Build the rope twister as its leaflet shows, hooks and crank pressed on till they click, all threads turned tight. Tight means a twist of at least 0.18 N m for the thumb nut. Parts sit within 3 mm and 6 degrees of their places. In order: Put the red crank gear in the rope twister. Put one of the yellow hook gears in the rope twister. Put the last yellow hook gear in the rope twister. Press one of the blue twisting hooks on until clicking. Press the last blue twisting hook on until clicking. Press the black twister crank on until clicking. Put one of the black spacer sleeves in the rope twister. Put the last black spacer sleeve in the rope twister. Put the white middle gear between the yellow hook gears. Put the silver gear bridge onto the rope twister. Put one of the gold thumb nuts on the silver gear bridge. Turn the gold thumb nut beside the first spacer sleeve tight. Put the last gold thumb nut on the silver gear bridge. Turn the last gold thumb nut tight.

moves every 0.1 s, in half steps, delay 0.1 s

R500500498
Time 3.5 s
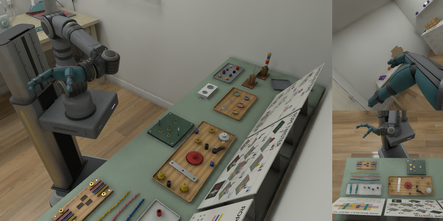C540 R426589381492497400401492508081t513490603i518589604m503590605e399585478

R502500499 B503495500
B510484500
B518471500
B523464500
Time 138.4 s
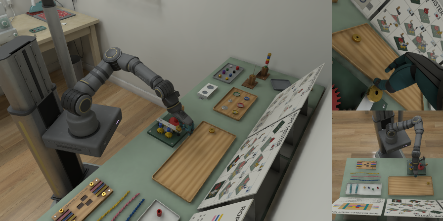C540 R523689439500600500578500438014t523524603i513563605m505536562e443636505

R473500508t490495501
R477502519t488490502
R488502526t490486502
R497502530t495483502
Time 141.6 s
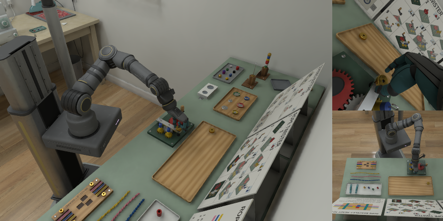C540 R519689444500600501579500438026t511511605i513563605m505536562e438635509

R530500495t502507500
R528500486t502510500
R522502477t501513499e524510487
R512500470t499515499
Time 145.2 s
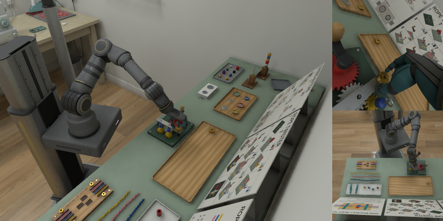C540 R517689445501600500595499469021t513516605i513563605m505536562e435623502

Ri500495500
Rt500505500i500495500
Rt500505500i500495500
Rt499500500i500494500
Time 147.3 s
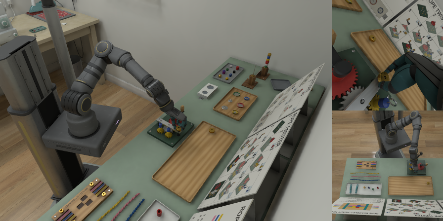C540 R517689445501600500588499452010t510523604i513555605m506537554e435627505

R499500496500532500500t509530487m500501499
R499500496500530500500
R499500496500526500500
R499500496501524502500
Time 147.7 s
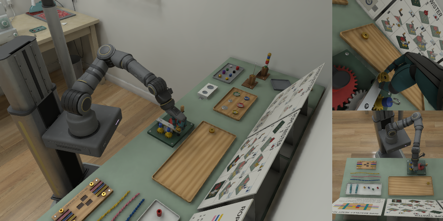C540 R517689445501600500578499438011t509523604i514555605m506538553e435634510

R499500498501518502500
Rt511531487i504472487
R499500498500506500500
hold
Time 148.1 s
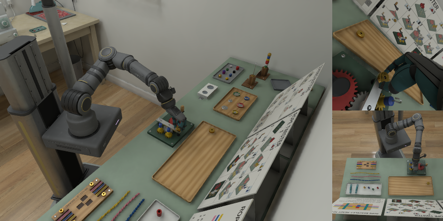C540 R517689445500600500572500431011t509523604i514555605m506538553e436638511

hold
Rt512531486
R499500498500502500500
R499500498500508500500
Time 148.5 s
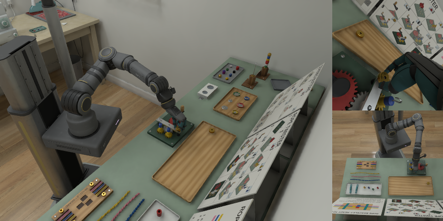C540 R517689445501600500572500430011t510523604i514555605m506538553e436638511

R499500498500512500500
R499500498500518500500
R499500498500520500500
R499500498500520500500
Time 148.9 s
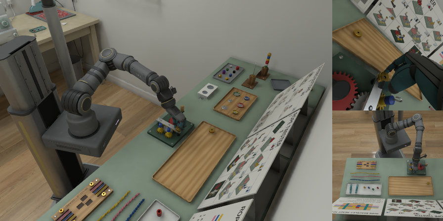C540 R517689445501600500567499426011t510523604i514555605m506538553e436640512

R499500498502520500500t512531486
R499500498502520500500
R500500498502520500500
R500500498500516500500
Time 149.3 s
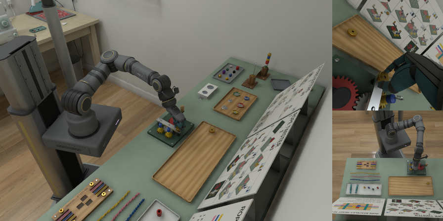C540 R517689445501600500559500419011t511523604i514555605m506538553e437643513

hold
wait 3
Rt507517495i501485495
Rt501500500i500499500
Rt500499500i500501500
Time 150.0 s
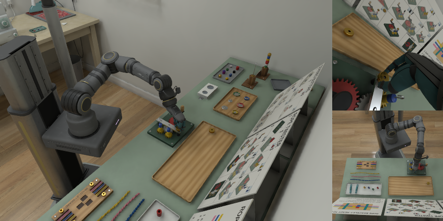C540 R517689445501600500555500417012t511522604i514555605m506538553e438645513

Rt501499500i500501500
Rt501499500i500502500
Rt501498500i500502500
Rt502493500i500506500m500499504
Rt502495500i499505500m500498506
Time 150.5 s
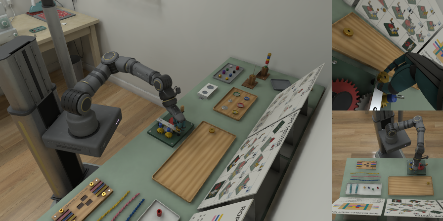C540 R517690445501600500555500416017t511519605i514559606m506538553e438645513

Rt501497500i499502500m500498506
Rm499500505
Rt500501500m499500504
hold
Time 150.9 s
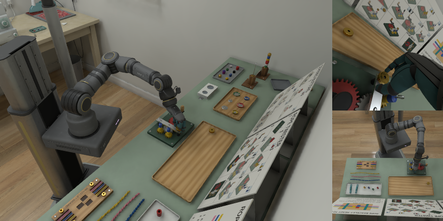C540 R517690445501600500555500416022t512515605i513562606m505536560e438645513

hold
hold
R502482499500498500500
R506466499500494500500e501488494
R528454503500482500500e512480484
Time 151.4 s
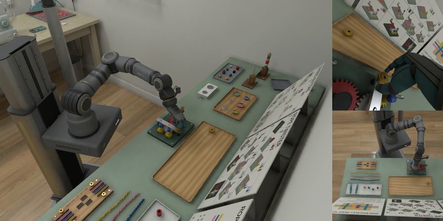C540 R517688445501600500555500416021t512516605i513562606m505536562e438645513

R554456507500470500500t500498500i499502500
R582468512500460500500
R597480516500456500500t500499500i500501500
R605492516500454500500
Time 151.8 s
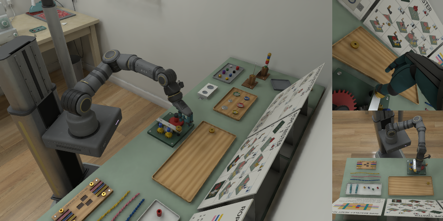C540 R525682446500600500567500426023t512515605i512564606m505536562e441641509

R609500516500452498500e556490442
R609510516500452498500
R607518518500452498500
R597528516500456498500
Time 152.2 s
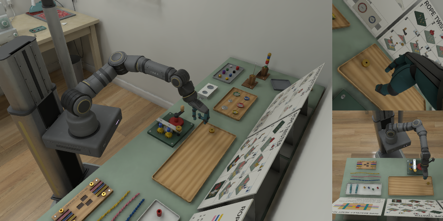C540 R543682449500600500584500446023t512515605i513564606m505536562e450638500

R583534512502460499500
R558538508502470499500
R536538505502478499500
R516528502500488498500
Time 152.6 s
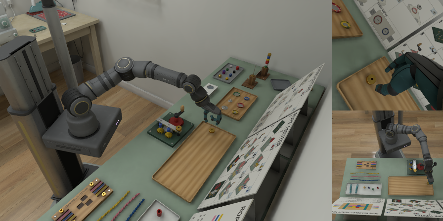C540 R555688452499600500594501465023t512515605i513564606m505536562e458640490

hold
hold
hold
hold
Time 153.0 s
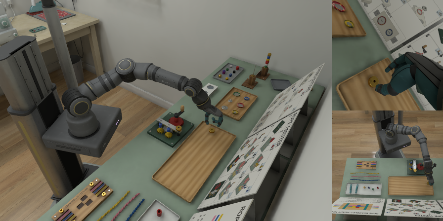C540 R557690452500600500595500468023t512515605i513564606m505536562e459641489

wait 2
R500512500
R500524502
R500540502e502518509
R498546501e504522509
R498544500
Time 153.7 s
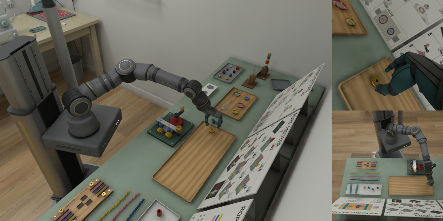C540 R557693452500600500595500468023t512515605i513564606m505536562e459642489

R499534498
R500520498
hold
hold
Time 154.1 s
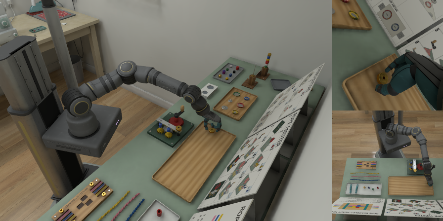C540 R557700452500600500595500468023t512515605i513564606m505536562e460645490

Rt500503500i500496500
Rt500506500i500494500
Ri500494500
Rt500505500i500494500
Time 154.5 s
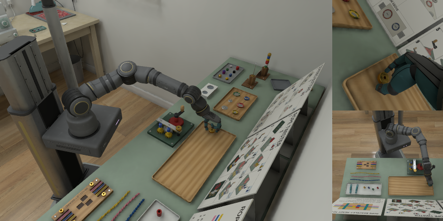C540 R557700452500600500595500468019t512517605i513561606m505536562e460645490

Rt500504500i500494500
Rt500502500i500498500
R499500498t500504499i500495498
Rt501508498i501491497m500500498
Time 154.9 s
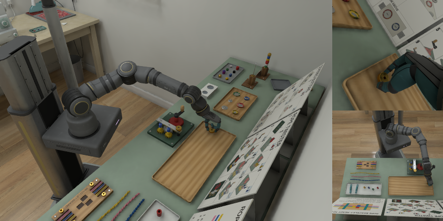C540 R557700452500600500595500468014t512521605i513557606m505536562e460645490

Rt501511497i501488496m501500497
Ri501489497
Rt501511497m500500497
hold
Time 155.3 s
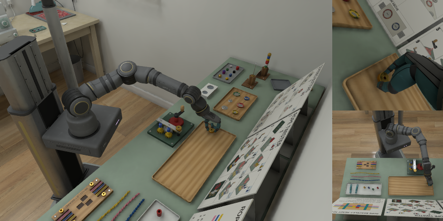C540 R557700452500600500595500468012t513521604i512555605m506536559e460645490

Rm500500497
hold
hold
R500482500m500500497
R496464499500498500500
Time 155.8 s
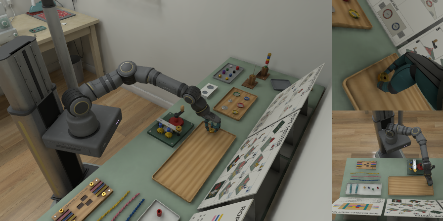C540 R557700452500600500595500468012t513522604i512556605m506536556e460645490

R481440502500494500500
R462426505500490500500
R434420509500486500500i502489497m500501499e449432531
R410424515500482500500e431422539
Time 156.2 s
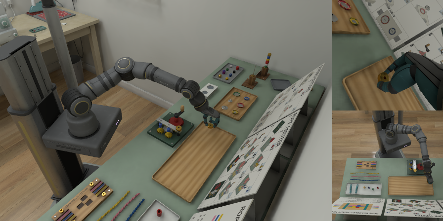C540 R553691453501600500596499472012t513522604i512556605m506536553e458641491

R389438518500478500500e416418541
R378450519500476500500e405418536
R372462520501476502500e398422529
R369472521501476502500e394430521
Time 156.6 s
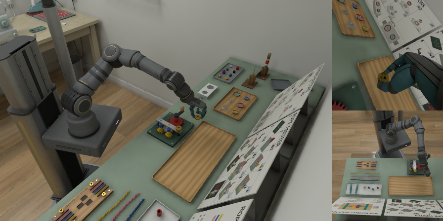C540 R536681456502600500599498483012t513522604i513556605m506537553e445628497

R367480521501476502500
R367490521500476502500
R372498520500476502500e391458506
R378508519499476504500e399474508
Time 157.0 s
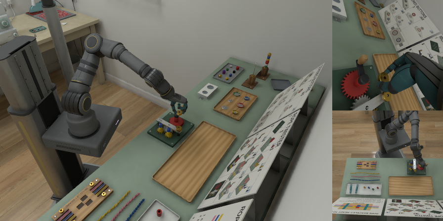C540 R515678459502600500600498496012t513522604i513556605m506537553e427617500

R393518517499478504500e416486508
R410526515501480502500e433492506
R438532509501486502500e459494500
R464534505500490502500
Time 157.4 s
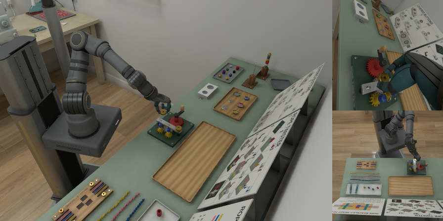C540 R498681462501600500600499508012t513522604i513556605m506537553e412613501

R484526500
hold
hold
hold
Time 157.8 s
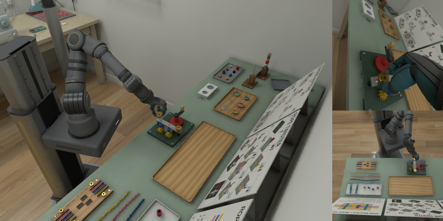C540 R495685463500600500599500511012t513522604i513556605m506537553e410612501

hold
R502500499
R502504499
R503508497
R503510497
R500512498
R500512498t500511497m500501500
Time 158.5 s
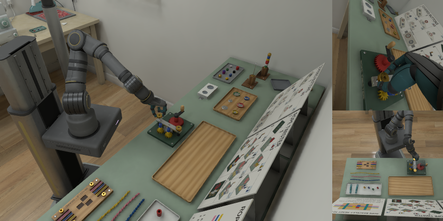C540 R495686463500600500599500511012t513522604i513556605m506537553e410612500

R500512498
R500512498
R500508498
hold
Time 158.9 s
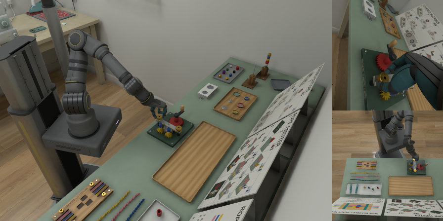C540 R495688463500600500599500511013t512522604i513556605m506538553e411612499

hold
R502502499502514499500
R502502499502528499500
R502502499500542500500
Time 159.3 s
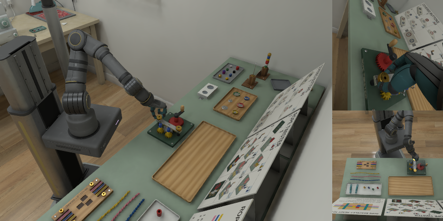C540 R495688463500600500600500508013t512521604i513555605m506538553e411612500

R502502499500544500500t501508498i501493498
R500502498500534500500t501503500i500498500
Rt501500500i500501500
Rt501499500i500502500
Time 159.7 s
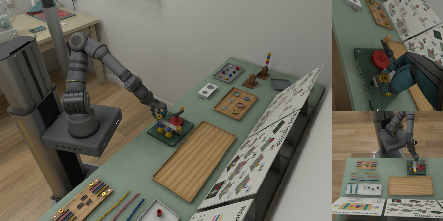C540 R495688463501600500599499487014t510520604i513555605m506538553e408617506

Rt501498500i500502500
Rt501498500i500502500
Rt500497500i500503500
Rt501498500i500504500m500499503
Rt501498500m500500505
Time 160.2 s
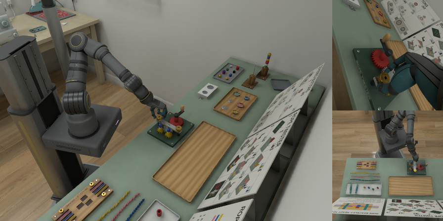C540 R495689463501600500599499485019t511517604i513559605m506538553e408618507

Ri500502500m500500505
Rm500500505
Rm500499504
Rm500499504
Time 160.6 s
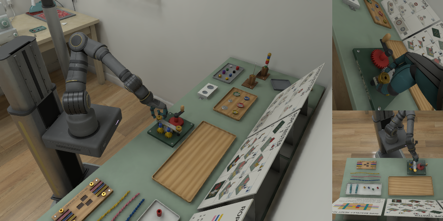C540 R495689463501600500599499485021t512516604i513562605m506537559e408618507

Ri500501500
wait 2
R514500495
R522502495
R527502500
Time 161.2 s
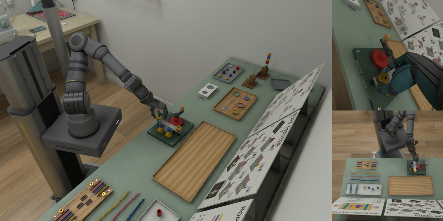C540 R495689463501600500599499485021t512516604i513563605m506537562e408618507

R524502510
R526502512t501505500
R528502511500500500500t502508500
R531500501t502511500
